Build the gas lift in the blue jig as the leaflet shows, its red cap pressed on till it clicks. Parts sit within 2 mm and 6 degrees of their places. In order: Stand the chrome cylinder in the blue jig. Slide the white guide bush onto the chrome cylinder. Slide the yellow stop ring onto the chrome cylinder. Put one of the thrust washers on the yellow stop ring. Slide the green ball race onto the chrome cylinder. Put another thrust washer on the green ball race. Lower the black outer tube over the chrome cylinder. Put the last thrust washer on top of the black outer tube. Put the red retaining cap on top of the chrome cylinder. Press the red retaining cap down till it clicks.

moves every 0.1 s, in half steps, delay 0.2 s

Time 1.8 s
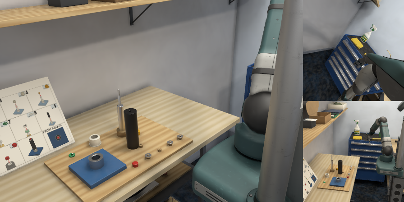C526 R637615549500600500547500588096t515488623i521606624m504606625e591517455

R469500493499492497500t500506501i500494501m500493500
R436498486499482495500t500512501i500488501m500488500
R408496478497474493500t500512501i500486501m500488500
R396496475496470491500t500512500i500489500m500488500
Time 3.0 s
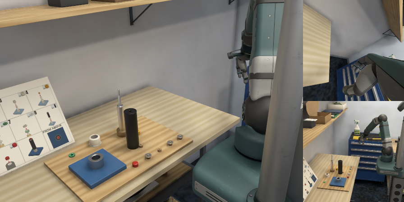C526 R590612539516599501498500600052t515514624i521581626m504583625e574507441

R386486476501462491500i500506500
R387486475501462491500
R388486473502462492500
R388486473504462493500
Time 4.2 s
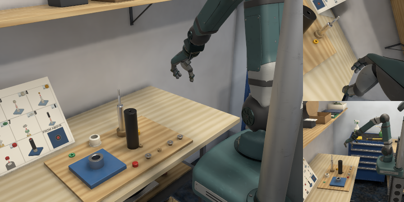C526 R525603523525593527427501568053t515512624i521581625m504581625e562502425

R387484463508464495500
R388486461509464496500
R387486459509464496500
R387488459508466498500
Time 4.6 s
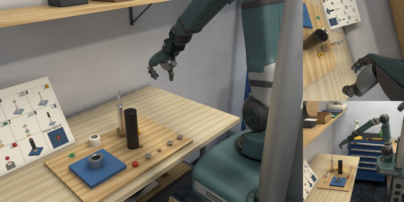C526 R503599516521590538412501547053t515512624i521581625m504581625e560502423

R387494459508468498500
R388502457510468499500
R394516456510470499500
R402530458509472501500
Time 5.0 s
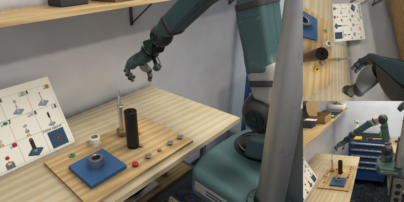C526 R481597509513587548403501524053t515512624i521581625m504581625e555503424

R421550465509478501500
R444564473507482500500
R468564483506488501500
R485552491504494500500
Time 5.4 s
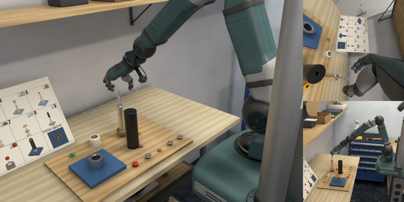C526 R464605502504583555400500507053t515512624i521581625m504581625e546505428

R494528494
R498510496
hold
R500500500
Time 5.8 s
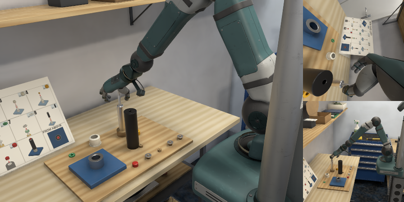C526 R461613500502582557400500502053t515512624i521581625m504581625e540508432

hold
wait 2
R498520515502502501500t500504500i500498500m500499500
R496540530502504501500t500513499i500492500m500496500
R495552539500506500500t500505500i500497500m500498500
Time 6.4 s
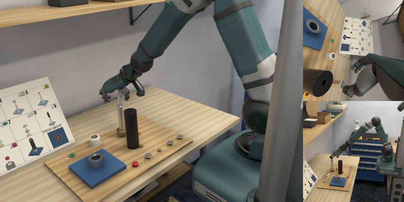C526 R461613501502582557400500503053t515512624i521581625m504581625e540509432

R498550538500506500500t501513498i500491499m500494499
R500546535500504500500t500496500i500501500m500499500
R500542531500504500500
R501536526500504500500
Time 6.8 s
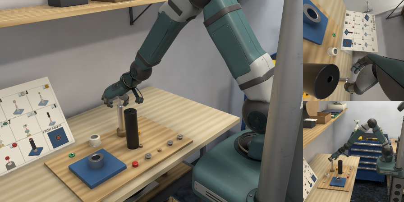C526 R460624508504582557400500506036t516524623i521574625m504576625e533513439

R504530521
R502516513
hold
R500500500500500500500
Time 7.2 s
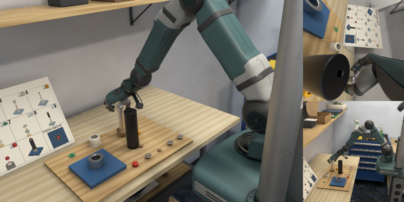C526 R460631513505582557400500509045t515517624i521577625m504577625e529518444

hold
Rt500505500i500495500m500495500
hold
Ri500495500m500495500
Rt500503500i500495500m500495500
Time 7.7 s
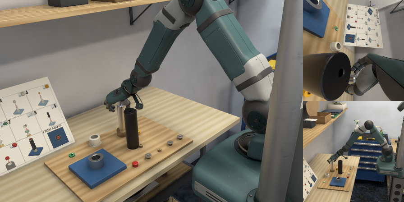C526 R460631513505582557400500509040t515519624i521575625m504575625e529519445

Rt500503500i500495500m500495500
Ri500495500m500495500
Rt500503500i500495500m500495500
Rt500503500i500495500m500495500
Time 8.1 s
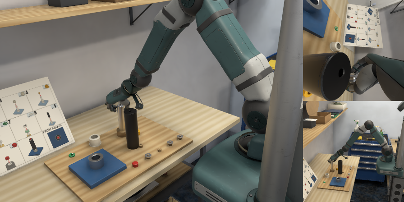C526 R460631513505582557400500509030t515523624i521568625m504568625e529519445

Rt500503500i500495500m500495500
Rt500501500i500500499m500495500
Rt500499500i500501500m500495500
Rt500504499i500496499m500499499
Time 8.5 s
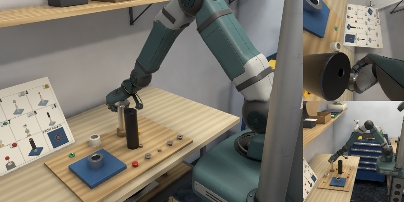C526 R460631513505582557400500509023t515525624i521564626m504563626e529519445

Rt501513497i500490498m500497498
Rt501514497
R500496500t501515496i499491497m500496498
R500476500t501515496i499490497
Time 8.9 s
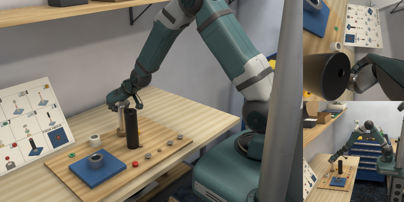C526 R460631513505582557400500509021t516526624i521563625m504562625e529519445

R500454500t501516496i499489497m500495498
R502444501t501518495i499487496m500494498
R502450497t501520494i499486495
R497462486500498500500t501521494i499485495m501493497
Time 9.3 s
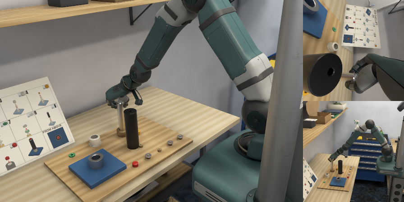C526 R460625513505582557400500509021t516526624i521563626m504561625e531517443

R492468467500494500500
R485468440500490500500
R478462419500486500500
R473462405500482500500
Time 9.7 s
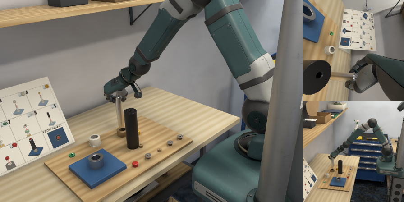C526 R459618509504582557400500506020t516527624i521563626m504561625e534513439

R473464400500480500500
R471470399500480500500
R471474397500480500500
R471478397500478500500
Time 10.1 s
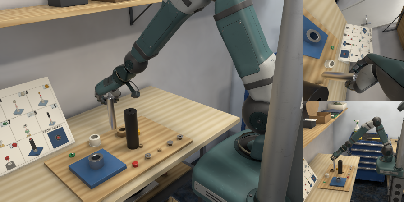C526 R454611490496582557400500493020t516527624i521563626m505561625e539508429

R471482397500478500500
R471492397500478500500
R472502402498480499500
R479514422498484499500
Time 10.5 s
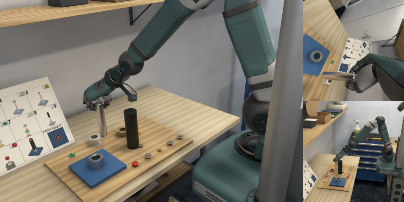C526 R448607470487582556402500478020t516527624i521563626m505561625e543505422

R485524447500488500500
R492530470
R495530488
R499520495
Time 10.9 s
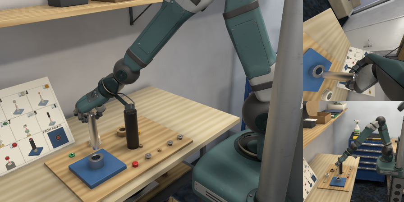C526 R443611456482582555405500468020t516527624i521563626m505561625e541505419

hold
hold
R502498501500500500500
R500498500
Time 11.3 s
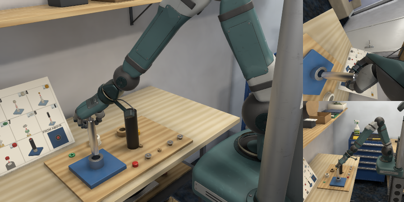C526 R443614455481582554405500467020t516527624i521563626m505561625e538506419

hold
hold
hold
R501504503496504500500
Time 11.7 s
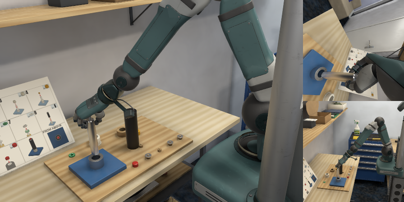C526 R443614455481582554405500467020t516527624i521563626m505561625e538506419

R500510504491508499500
R500516504492508498500
R499516502
R500518500
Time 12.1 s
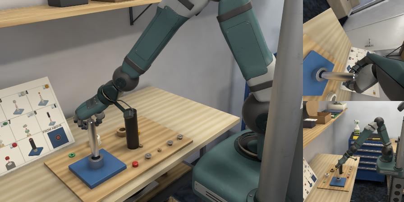C526 R443616455484584552404500471020t516527624i521563626m505561625e537507420

R501522498
R503526499
R502526501
R500526500
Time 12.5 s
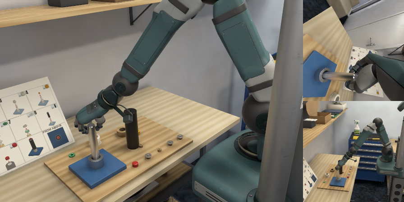C526 R443621455485585551404500471020t516527624i521563626m505561625e534508421

R500522500
R501514498
hold
hold
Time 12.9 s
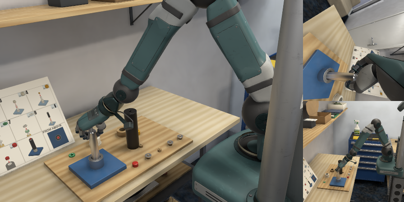C526 R443626456485584551404500471020t516527624i521563626m505561625e530510422

hold
R500500500t500516495i500488496m500496498
Rt500506499i500496499m500498500
Rt500499500i500501500m500501500
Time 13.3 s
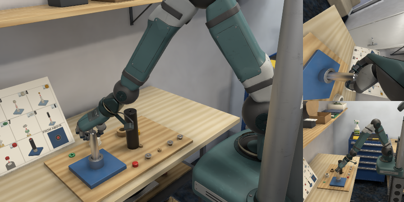C526 R443626455484584551404500471020t516527624i521563626m505561625e530511422

R502500501t500497500i499503500m500503500
Rt500495500i499505500m500505500
Rt500484499i500517499m500520499
Rt500486500i500519500m500517500
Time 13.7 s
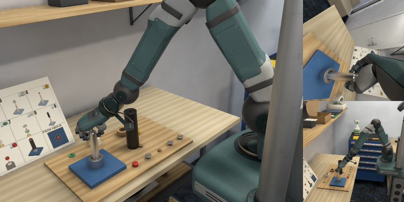C526 R443626455484584551404500471025t515524624i521565626m504564625e530511422

Rt500491500i500514500m500514500
Ri500505500
hold
hold
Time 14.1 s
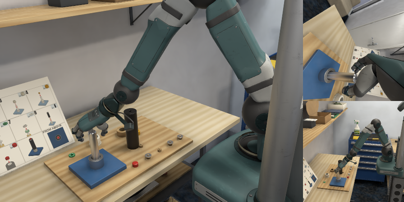C526 R443626456485584551404500471057t515511624i521583626m504582625e530511422

hold
R501496498
R504476486500498500500
R508456475500496500500
R511450469500496500500
R508454475500496500500
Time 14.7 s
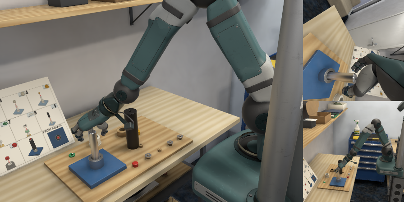C526 R443625455484584551404500471058t515510624i521583625m504583625e531510422

R501464494
R494474518503502499500
R482476554506506501500
R473476584510508503500
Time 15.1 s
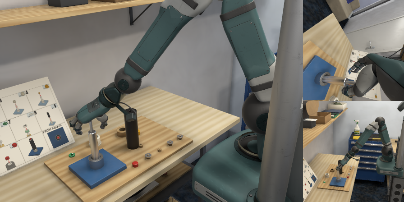C526 R445615450483584551405500468058t515510624i521583625m504583625e539506418

R469488603510510503500
R472508606511510502500
R475536601512508503500
R479564590512506503500
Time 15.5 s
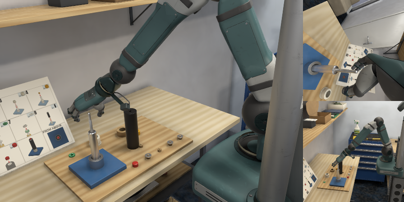C526 R440611465484581556404500473058t515510624i521583625m504583625e537507422

R487588569512502503500
R493604547511500504500
R500608528511498504500
R503604511511496504500
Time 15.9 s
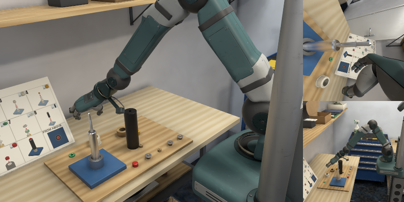C526 R435622483486577563403501477058t515510624i521583625m504583625e525516432

R504584500508496502500
R505560496506496501500
R504530498
hold
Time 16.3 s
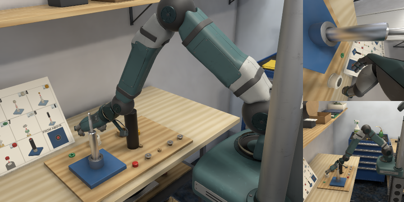C526 R435643487483572567403500475058t515510624i521583625m504583625e513527439

hold
hold
hold
R496516514500502500500i500499500
R493532528500504500500
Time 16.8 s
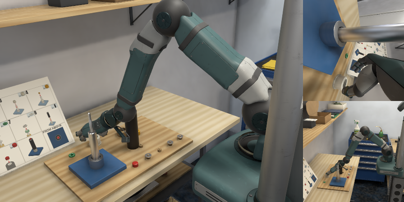C526 R436646486482571568403500474058t515510624i521583625m504583625e511530440

R493538535500504500500
R494534534500504500500
R495528527500504500500
R494524522
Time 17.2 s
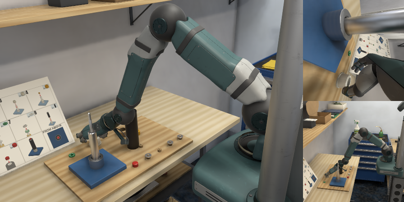C526 R435651491483571569403500476057t515510624i521583625m504583625e508534443

R496514514500502500500
hold
hold
hold
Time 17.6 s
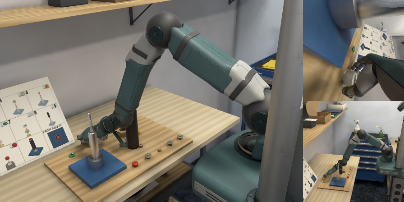C526 R434656496485571569402500478057t515510624i521583625m504583625e506539446

Rt500506500i500495500m500495500
hold
Ri500495500m500495500
Rt500504500i500495500m500495500
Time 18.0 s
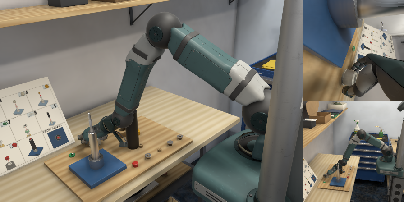C526 R434656496485571569402500479052t515513624i521580626m504581626e506539446

Rt500504500i500495500m500495500
Rt500504500i500495500m500495500
Rt500504500i500495500m500495500
Rt499500500i500499500m500499500
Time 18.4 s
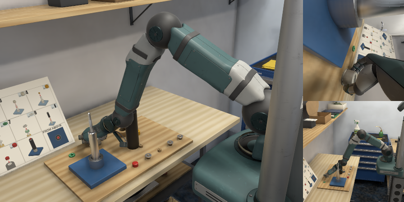C526 R434656496485571569402500479042t515518624i521574626m504575626e506539446

Rt500508499i500495499m500498499
Rt501516497i500491498m500496498
R500496500t502521496i500488497m500494498
R500478500m500494498
